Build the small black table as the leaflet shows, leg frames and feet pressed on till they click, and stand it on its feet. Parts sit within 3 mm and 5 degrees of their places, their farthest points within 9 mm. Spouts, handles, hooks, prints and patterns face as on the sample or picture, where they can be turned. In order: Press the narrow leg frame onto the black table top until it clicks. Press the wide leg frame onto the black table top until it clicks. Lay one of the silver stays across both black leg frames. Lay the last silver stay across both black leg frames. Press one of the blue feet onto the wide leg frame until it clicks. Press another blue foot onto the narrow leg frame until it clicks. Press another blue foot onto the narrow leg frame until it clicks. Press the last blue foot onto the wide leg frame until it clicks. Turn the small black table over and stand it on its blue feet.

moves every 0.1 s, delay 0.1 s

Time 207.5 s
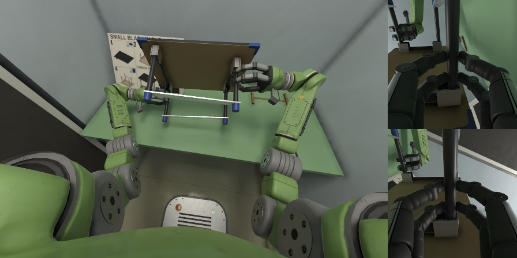C556 R537569349400495505503409458010t519485646i518511645m482510645r482484646e572607283 L466613374599511497492590542010t519513646i518487645m482488646r482514647e431616303

R488504487520500497500 L487485512520498500500
R489506488519500497500 L488486511520497500500
R489508488519500497500 L488486511520497500500
R490511488520500497500i500470483r500538476 L488487510520498500500
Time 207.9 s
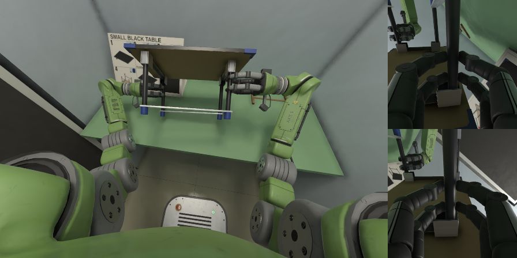C556 R532572344400497504500425434010t519485646i518511645m482510645r482484646e569611280 L461608380599510503490574566010t519513646i518487645m482488646r482514647e428612307

R491514489520501498500 L489488508520498500500
R492518490519501498500t499526485i500470484m500469482r500537477 L490491506520497500500
R493521490519501498500 L491492506520497500500
R493525490520501498500 L491495505520498500500
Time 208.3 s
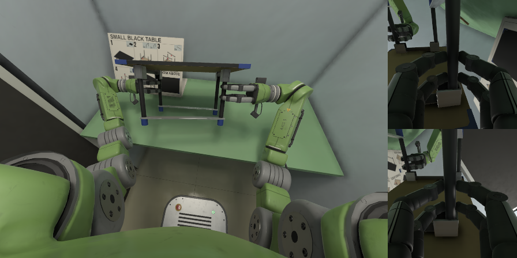C556 R527579340400499504497447415010t519485646i518511645m482510645r482484646e566617275 L457604385599508508489552585010t519513646i518487645m482488646r482514647e425610309

R494527491520501498500t500527485i500471484r500538476 L492496503520498500500i500533481m500533481
R495530492519501498500 L492498501519497500500
R495532492519502499500 L493499500519497500500
R496533493519502499500 L495501499519498500500
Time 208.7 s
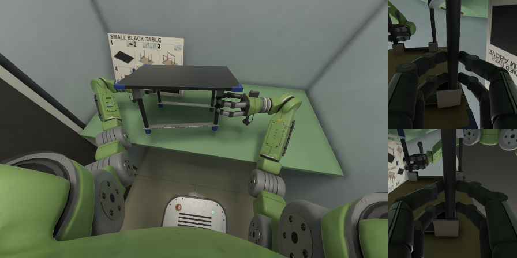C556 R524591337400500505496474404010t519484646i518510645m482510645r482484646e563623270 L453604387599504513486525596010t519513646i518487645m482488646r482514647e424610309

R498532494518502499500 L496501498518498500500
R499527496514501499500 L497502498514498500500
R500522497509501499500i500472486 L498505498509498500500
R501515498505501500500 L499505498505499500500t499472484i500532482m500533482
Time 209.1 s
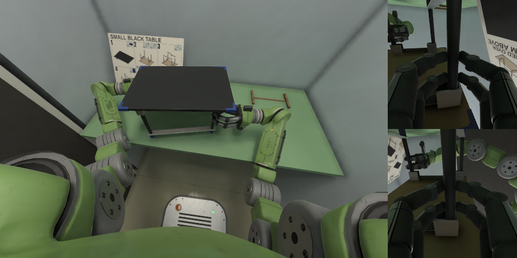C556 R523602336400500506494496400010t519484646i518510644m482510645r482484646e561629264 L452605387599501515485504599010t519514647i518487645m482488646r482514647e423612308

R501510498 L499505498
R502505498 L500503498
R502502498499501500500 L500502498
hold
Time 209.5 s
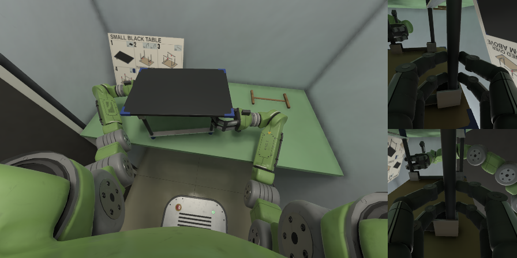C556 R522608336400500506494501400010t519484646i518510645m482510645r482484646e560630262 L451607387599499516484499599010t518513647i518487645m482488646r482514647e423613308

R502501499
hold
Lr500461473
R501498499500500500500 L501498499500500500500
hold
R501499499t500528484m500470483r500539475
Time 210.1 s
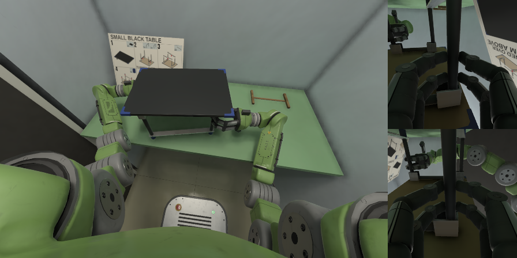C556 R522608336400500506494502400010t519485646i518510645m482510645r482484646e560630263 L451607387599499515485498599010t518513647i518487645m482488646r482514647e423613308

hold
hold
R501498498500500500500 L501498498500500500500t500472484i500531483m500532483
hold
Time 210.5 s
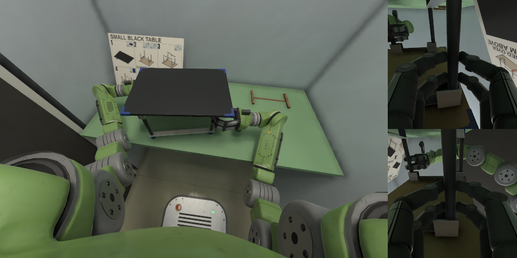C556 R522608336400500505495501400010t519485646i518511645m482510645r482484646e560630263 L451607387599499515485499599010t518514647i518488645m482488646r482514647e423613308

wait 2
Rt500523488i500477490m500475488r500532482 L500500498t500477488i500526488m500526488r500467480
R501499499t500509496i500491497m500490496r500514495 L499503498499498500500t500491496i500510496m500511496r500486494
Rt500499500i500500501m500500501r500499500 Lt500501500i500500501m500500501r500501500
Rt500499500i500501500m500501500 L499503499499499501500t500501500i500499500m500499500
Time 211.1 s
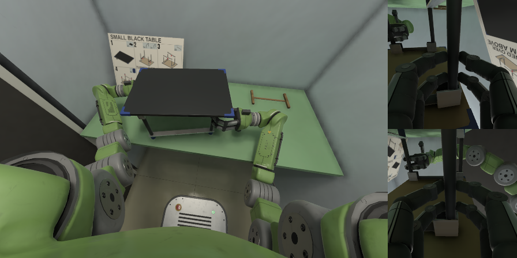C556 R522608336400500505495502400012t519484646i518511645m482510645r482483647e560630263 L451607387599499516484499599011t518515647i518487645m482488646r482515647e423613308

Rt500499500i500502500m500501500r500499500 Lt500501500i500498500m500498500r500501500
R501500499t500499499i500502499m500502499r500499499 L500502499t500501499i500498499m500498499r500501499
R505501499499501500500t500496500i500506500m500506500r500496500 L497500498t500504499i500496499m500495499r500505499
R510502498499502500500t500489500i500513501m500517500r500490499 L492499497t500510500i500488501m500488500r500510500
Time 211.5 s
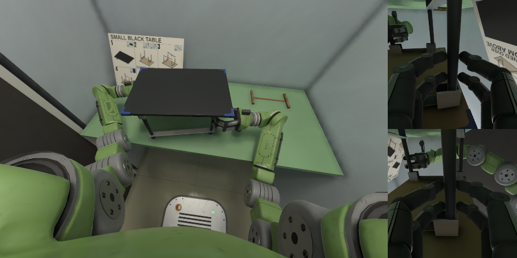C556 R523608336400500505495501400017t519481646i518514645m482513645r482481647e560630263 L451608387599500516484500599016t518517647i518484645m482485646r482517647e423613308

R519502498499502500500t500489500i500515501m500516501r500490500 L485499495500499500500t500512500i500486501m500486500r500512500
R527501499t500493500 L478499493500498500500
R534500503500502500500 L473498491500495500500t500505500
R539500506500505500500 L470498488500490500500m500498500
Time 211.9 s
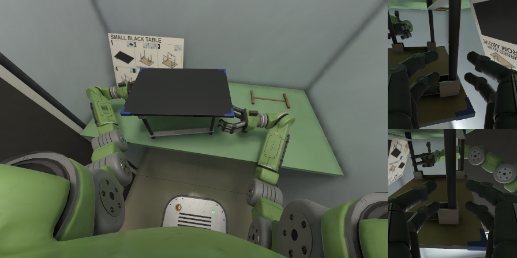C556 R531608336400500508492500400042t519470646i518528646m482529646r482471647e562630263 L443608386598500519481500598042t518529646i518471646m482471646r482528647e420612307

R542499510500507500500 L470499485500486500500r500501500
R543499512500508500500 L471499483500483500500
R540499512500507500500 L472499483500481500500
R534499511500506500500 L472499483500481500500
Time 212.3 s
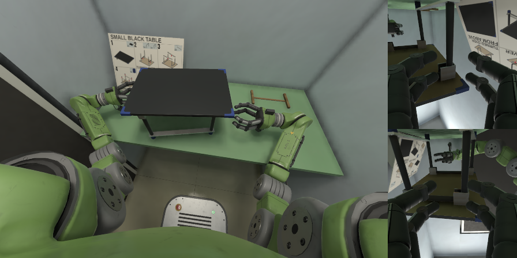C556 R549608341402500518482500402043t519470646i518529646m482529646r482471647e569628266 L430608380592500540460500592044t518530647i518470646m482470646r482530647e418620296

R524499508500505500500 L475499485500483500500
R515500504500504500500 L479499487501486499500
R507500501 L485499491501490499500
L490499494500494500500
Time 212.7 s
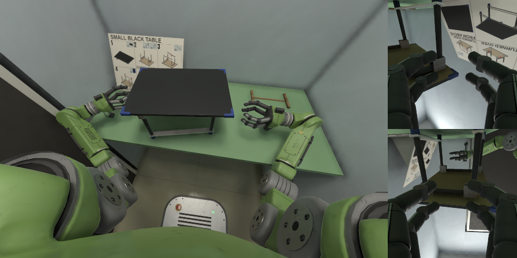C556 R558608344403500524476500403043t519470646i518529646m482529646r482471647e574626269 L419608375580500560440500580044t518530647i518470646m482470646r482530647e420628284

L496500497500497500500
hold
hold
hold
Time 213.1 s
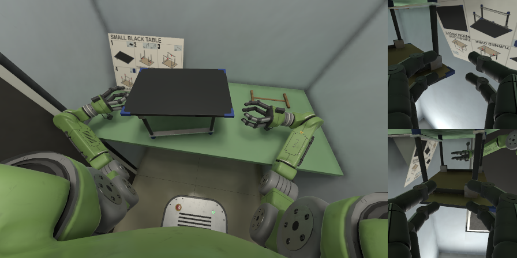C556 R558608344403500524476500403043t519470646i518529646m482529646r482471647e575626269 L417608375577500564436500577044t518530647i518470646m482470646r482530647e420629282

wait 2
R501499499 L502498499
hold
R501500499
R501500499
hold
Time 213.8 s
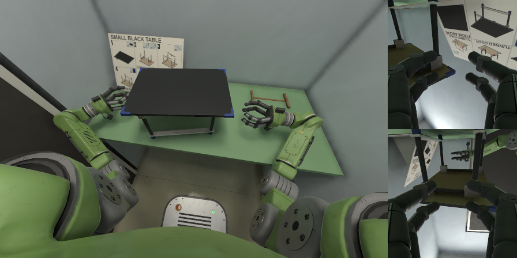C556 R559608344403500524476500403043t519470646i518529646m482529646r482471647e575626269 L418608375577500563437500577044t518530647i518470646m482470646r482530647e421629282

hold
hold
hold
hold
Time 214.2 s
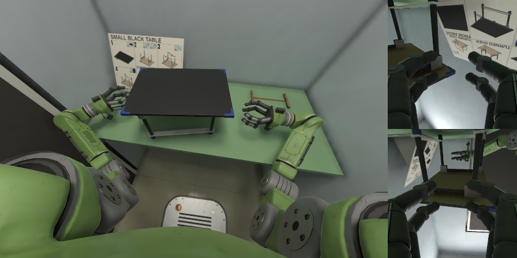C556 R559608344403500524476500403043t519470646i518529646m482529646r482471647e575626269 L418608375577500563437500577044t518530647i518470646m482470646r482530647e421629282

hold
hold
hold
hold
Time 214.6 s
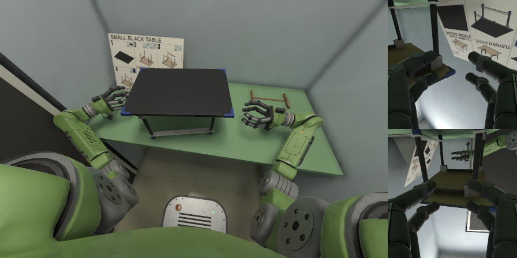C556 R559608344403500524476500403043t519470646i518529646m482529646r482471647e575626269 L418608375577500563437500577044t518530647i518470646m482470646r482530647e421629282

done
